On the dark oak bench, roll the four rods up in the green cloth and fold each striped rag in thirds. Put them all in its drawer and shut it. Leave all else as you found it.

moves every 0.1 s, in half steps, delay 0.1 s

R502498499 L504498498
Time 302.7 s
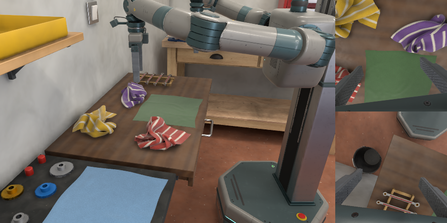C526 R536590616500600500500500400128e569535692 L470592515500600500499500600128e528537454

R498498496500504500500 L504498494500502500500
R496500495500508500496 L506498489500506500500
R491502493500514500500 L509498481500512500500
R485504491500520500496 L511498476500516500500
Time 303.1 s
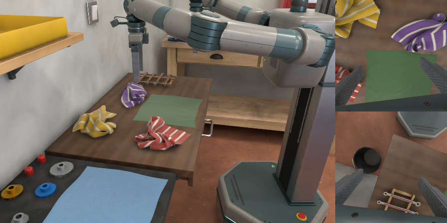C526 R535590615500600500497500400124e569536692 L470592514500600500502500600128e528537453

R480504489500524500500 L514498472500520500500
R476506489501528502495 L517500469500522500500
R474506489501532502500 L519500464500524500500
R471506488500534500495 L520498461500528500500
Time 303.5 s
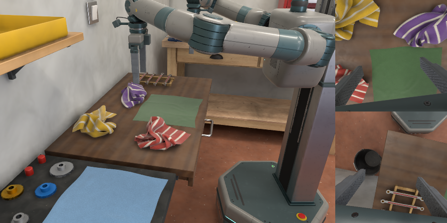C526 R532591614500600500484500401115e567536690 L472593510500600500512500599128e530537449

R468506485500536500500 L522498458500530500500
R465508484500540500495 L523498456500532500500
R463510485501542502500e475492478 L526498452500534500500
R463510485501544502495 L527498450502536499500
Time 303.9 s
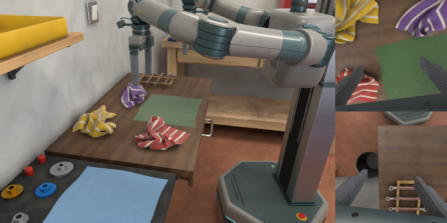C526 R525593612501600500460500408105e562535687 L476593502500600500532500595128e533539440

R463510483501546502500 L528498447502538499500
R461510484500546500495 L528498447500538500500
R458512483500548500500 L527500445500540500500e524502455
R458512483500548500495 L529500445500540500500
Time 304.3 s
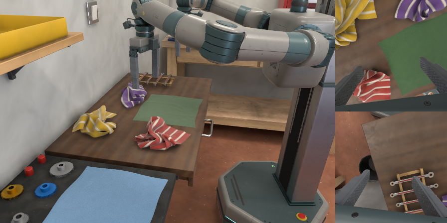C526 R519594609501600500440501420095e559534684 L480593495500600500550500587128e536540434

R461514484501548502500 L530498442500542500500
R461514484501548502495 L532498441500542500500
R461514484501548502500 L532498441499542498500
R461514484499546503497 L532498441499542498500
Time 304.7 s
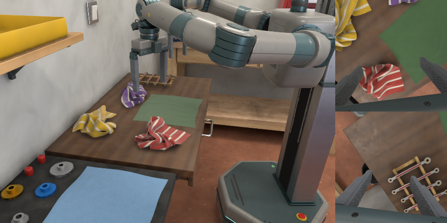C526 R511597606501600500418501443085e554535679 L485593484500600500571500570128e543541423

R461514486499546503500 L530498442499544498500
R464516487498544501497 L530498442500544500500
R467516488500542500500e477502475 L530498442500544500500
R467516488500540500500e479498476 L530500442500542500500
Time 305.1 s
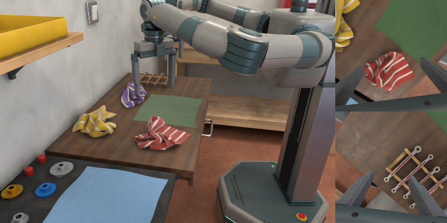C526 R506600604500600500407500463079e551536677 L489593476500600500585500553128e547542417

R469516489501538502500 L530500442500542500500
R472516490501536502497 L531500444500540500500
R476516490501532502500 L530498446500540500500
R480516493501530502500 L528498447500538500500e533500469
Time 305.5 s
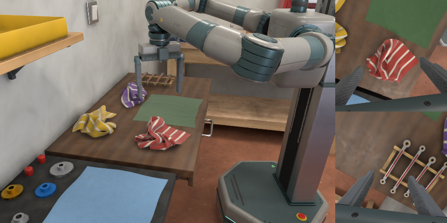C526 R500603602500600500401501484076e548535673 L493593466500600501595500531128e554544410

R482518494500526500500 L527498450498538501500
R485522495498524501500 L526498452498536501500
R488526497498522501500 L524498455500534500500
R490530496501522502500 L523498458500532500500
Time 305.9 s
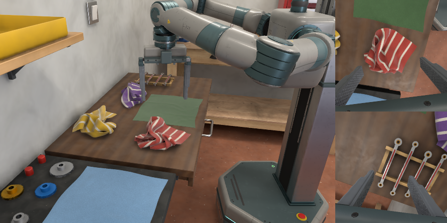C526 R497607601500600500400500501076e546537671 L498593457500600500600500507128e561544402

R490532498501522502500 L520498461500530500500
R490534498500520500500 L519498464500528500500
R490534498500518500500 L518498466500524500500
R493534499500516500500 L518498471500522500500
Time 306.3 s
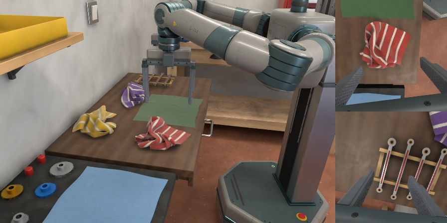C526 R495612601500600500401500512076e545539670 L501593451500600501600500492128e565545399

R495528498501514502500 L515498474500518500500
R495524498499512503500 L513498479500516500500
R497516499 L509498485498512501500
hold
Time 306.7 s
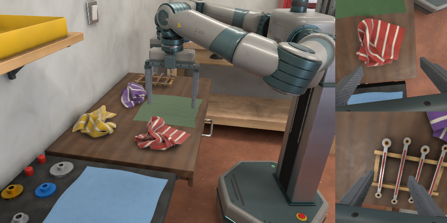C526 R494617600500600500402500519076e543542669 L503593447500600501598501481128e569546397

R501502502500502500500
hold
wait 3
R503496501 L504496500
L504494500
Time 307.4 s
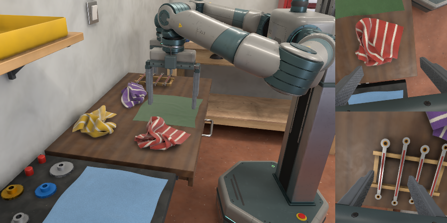C526 R493618600500600500402500521076e543543669 L503593446499600500598501479128e570546396

hold
hold
R503498501
hold
hold
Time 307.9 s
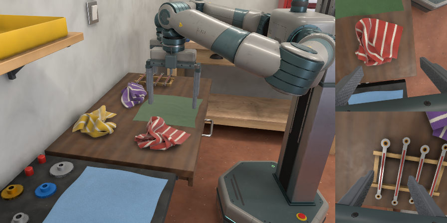C526 R494617600500600500402500521076e543542669 L503593446499600500598501479128e570546396

R503508501
R503518501500500500497
R503530503
R503538501
R503542501
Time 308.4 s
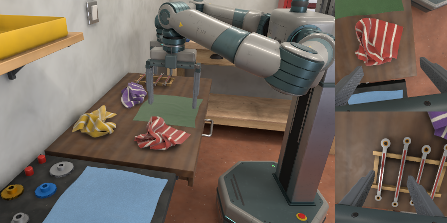C526 R494620600500600500402500521073e543544669 L503593446499600500598501479128e570546396

R504542500500500500495
R503534501e497512499
R503526501
hold
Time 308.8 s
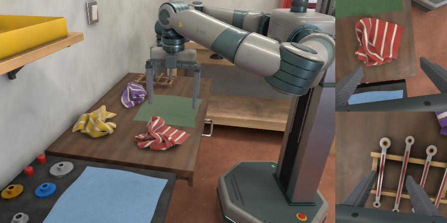C526 R494627600500600500402500521068e542547669 L503593446499600500598501479128e570546396

R503508501
R503502501
R503500501498500501496
hold
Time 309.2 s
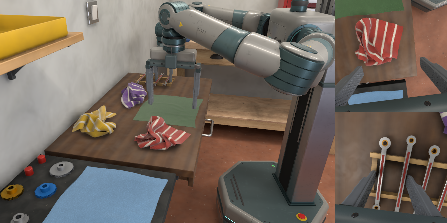C526 R494629600500600500402500521068e542548669 L503593446499600500598501479128e570546396

hold
hold
R503498501500500500495
hold
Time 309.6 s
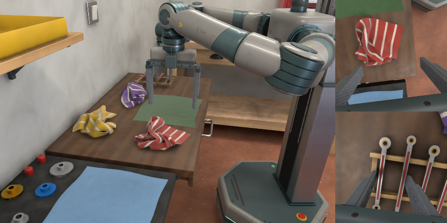C526 R494629600500600500402500521064e543548669 L503593446499600500598501479128e570546396

R503498501500500500495
hold
R501498502500500500494
hold
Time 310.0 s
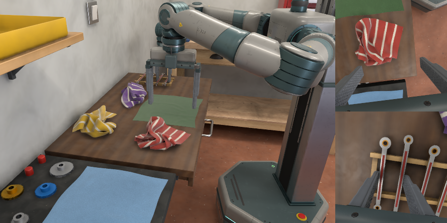C526 R494629600500600500402500521054e543548669 L503593446499600500598501479128e570546396

R501498502500502500494
R502498499
R502498499500500500500
hold
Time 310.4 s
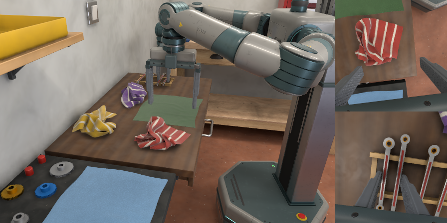C526 R494629600500600500402500521042e543548669 L503593446499600500598501479128e570546396

R503498501500500500493
hold
R503500501500500500494
hold
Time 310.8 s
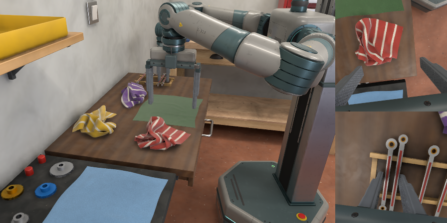C526 R494629600500600500402500521029e543548669 L503593446499600500598501479128e570546396

R503500501500500500493
hold
R501498502500500500488
hold
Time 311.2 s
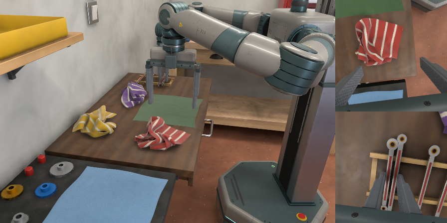C526 R494629600500600500402500521025e543548669 L503593446499600500598501479128e570546396

hold
hold
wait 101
R504490498
R503480497
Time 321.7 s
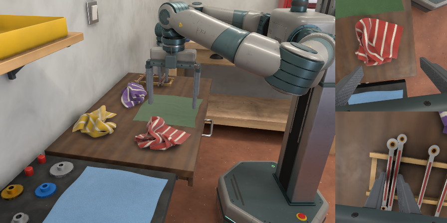C526 R494629600500600500402500521025e542548669 L503593446499600500598501479128e570546396

R503466492
R504458490
R503460488 L503498501
R503468486
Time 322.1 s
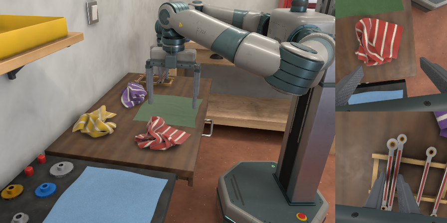C526 R494624599500600500402500521025e542546669 L503593446499600500598501479128e570546396

R505478481
R507488471
R511494459
R512498445
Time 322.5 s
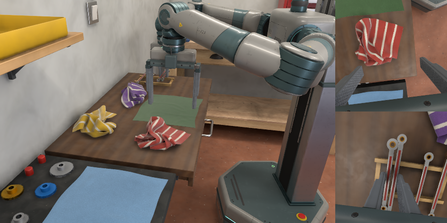C526 R495621594500600500402500521025e540544666 L503593446499600500598501479128e570546396

R514498431
R514498420
R518498408e462490431
R518498399e459494424
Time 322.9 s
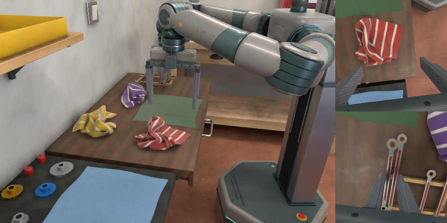C526 R497621582500600500402500521025e535543657 L503593446499600500598501479128e570546396

R520496392e459496418
R520496387e459496407
R523498384
R523498384
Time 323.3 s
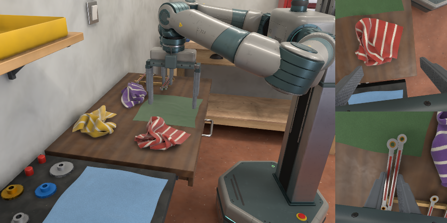C526 R500621563500600500402500521025e528542642 L503593446499600500598501479128e570546396

R523498384
R523498384
R522498387498498501500
R521498391
